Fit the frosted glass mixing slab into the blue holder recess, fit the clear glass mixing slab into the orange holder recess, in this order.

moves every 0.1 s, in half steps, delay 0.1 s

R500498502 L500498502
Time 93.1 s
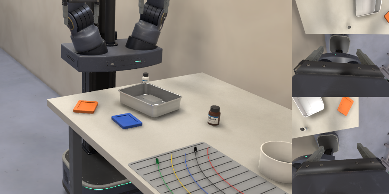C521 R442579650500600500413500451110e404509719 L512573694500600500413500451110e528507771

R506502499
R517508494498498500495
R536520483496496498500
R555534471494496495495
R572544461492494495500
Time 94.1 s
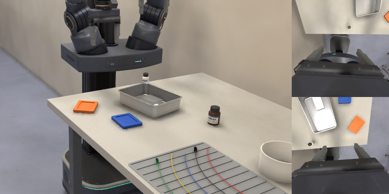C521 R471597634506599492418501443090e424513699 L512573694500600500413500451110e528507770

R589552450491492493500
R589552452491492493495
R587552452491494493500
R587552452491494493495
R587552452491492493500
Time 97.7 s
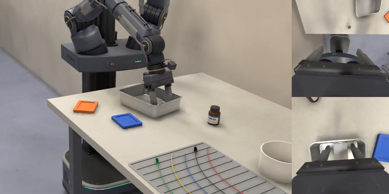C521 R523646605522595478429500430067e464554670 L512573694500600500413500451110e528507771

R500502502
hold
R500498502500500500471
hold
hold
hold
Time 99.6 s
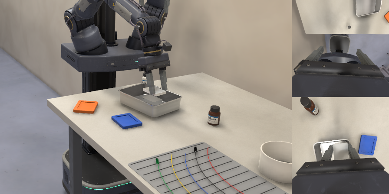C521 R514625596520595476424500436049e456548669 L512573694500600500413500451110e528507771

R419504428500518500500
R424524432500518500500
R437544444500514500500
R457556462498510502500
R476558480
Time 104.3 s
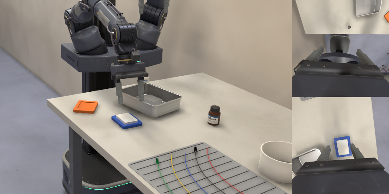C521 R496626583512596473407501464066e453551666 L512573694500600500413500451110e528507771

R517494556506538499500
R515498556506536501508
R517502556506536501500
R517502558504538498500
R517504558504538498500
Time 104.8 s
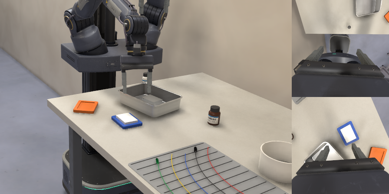C521 R500626595504597475400503494074e459542674 L512573694500600500413500451110e528507771

R517504556506536501504
R519504556506538501500
R519504558506538499500
R517504558506538499500
R517504558506536499504
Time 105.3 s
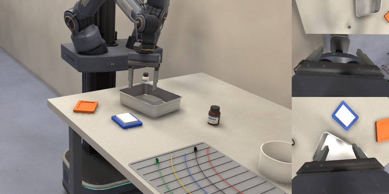C521 R504628610497598479404503528078e465538682 L512573694500600500413500451110e528507771

R519504558506536501500
R517504556506538501500
R517504556506536499500
R517504554504534498504
R516502548504530500500
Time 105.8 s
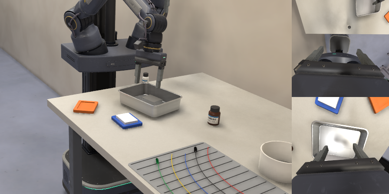C521 R509629626492599487421502561086e471536689 L512573694500600500413500451110e528507771

R511502537504524500500
R507502529502518500500
R504500518502510500500
hold
R500500502500502498500
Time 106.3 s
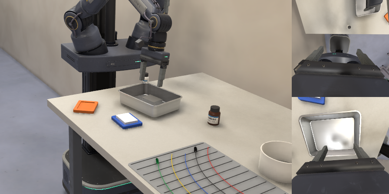C521 R511630632490599490430500571086e474535692 L512573694500600500413500451110e528507771

hold
R498498502500500500500
hold
hold
hold
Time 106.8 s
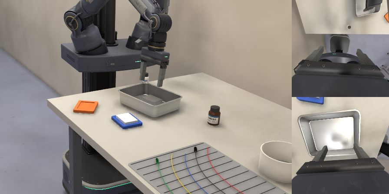C521 R511630632490599490430500572086e473535692 L512573694500600500413500451110e528507771

hold
hold
hold
R498500500
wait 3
R500508502
R498522502
R498542500
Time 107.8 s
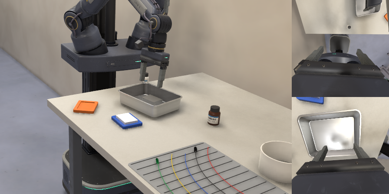C521 R511632632490599490430500572086e474536691 L512573694500600500413500451110e528507771

R498556500
R498558500
R498548502
R498536502
R498522502
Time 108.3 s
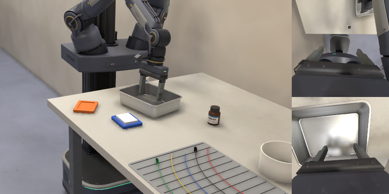C521 R511646632490599491430500572086e477542688 L512573694500600500413500451110e528507771

hold
R500502502
hold
R500498502500502500472
hold
hold
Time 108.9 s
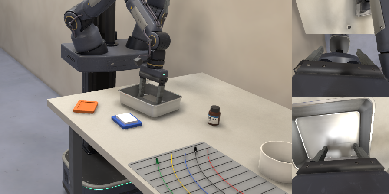C521 R511647632490599491431500572076e478543688 L512573694500600500413500451110e528507771

hold
hold
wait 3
R498486500
R498468500
R500438502
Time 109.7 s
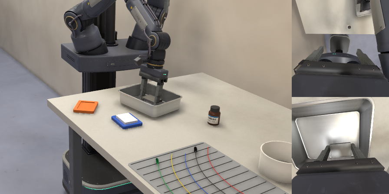C521 R511645631490599491431500572069e477542689 L512573694500600500413500451110e528507771

R494416501
R469412491498510500500
R440428480500524500500
R415456470500534500500
R403482467500536500500
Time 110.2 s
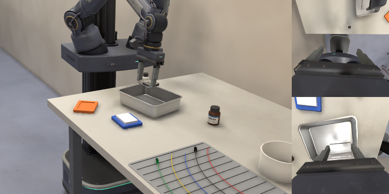C521 R502627628489599491439500580069e468532691 L512573694500600500413500451110e528507771

R397494464500538500500
R397496464500540500500
R395498464500540500500
R395498464500540500500
R395500464500540502500
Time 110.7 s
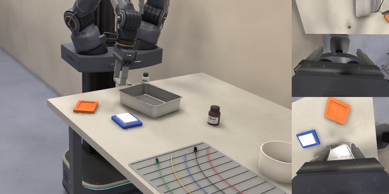C521 R476626618487599496471500596069e459530685 L512573694500600500413500451110e528507771

R397502464500540500500
R405520469500536500500
R414540472500532500500
R440558480498524502500
R467562489498514500500
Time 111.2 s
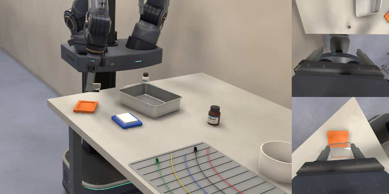C521 R451632609486599501504500600069e452536676 L512573694500600500413500451110e528507771

R490548499
R496530502
R500512502
hold
hold
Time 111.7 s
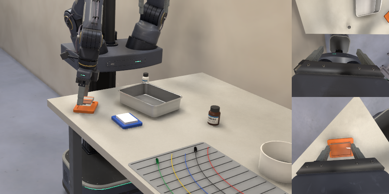C521 R448642608486599501507500600069e452540673 L512573694500600500413500451110e528507771

hold
hold
hold
R502496502
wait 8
R502506504
R502514504
R500516504
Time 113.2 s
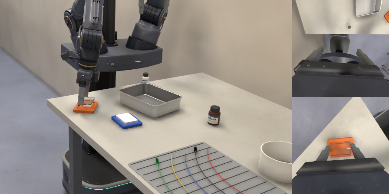C521 R449644608486599501507500600069e453541673 L512573694500600500413500451110e528507771

R500512502
R500508502500500500500
R500506502
hold
hold
R500498502
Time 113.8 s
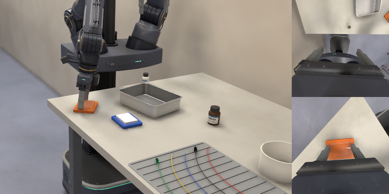C521 R449645608486599501507500600069e453542672 L512573694500600500413500451110e528507771

hold
hold
hold
R500498502500500500517
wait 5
R500494502
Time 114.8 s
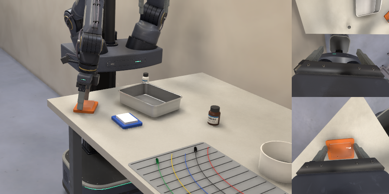C521 R449645608486599501507500600086e453542672 L512573694500600500413500451110e528507771

R500484502
R502464502
R501436506
R498412516
R493404529
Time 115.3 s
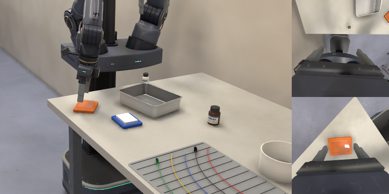C521 R448631610486599501507500600086e451535677 L512573694500600500413500451110e528507771

R492406539
R494420540
R495436534
R496460522
R497474512
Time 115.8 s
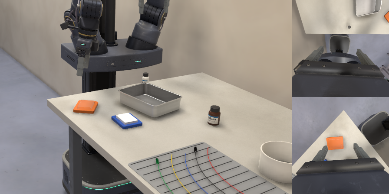C521 R447615617487599501507500600086e447523688 L512573694500600500413500451110e528507771

hold
R500496504
hold
hold
hold
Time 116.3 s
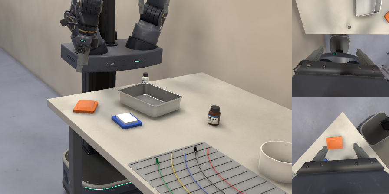C521 R447613618486599501507500600086e446523689 L512573694500600500413500451110e528507771

hold
hold
hold
hold
hold
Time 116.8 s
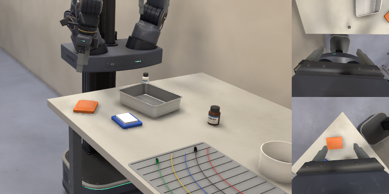C521 R447613618486599501507500600086e446523689 L512573694500600500413500451110e528507771

done
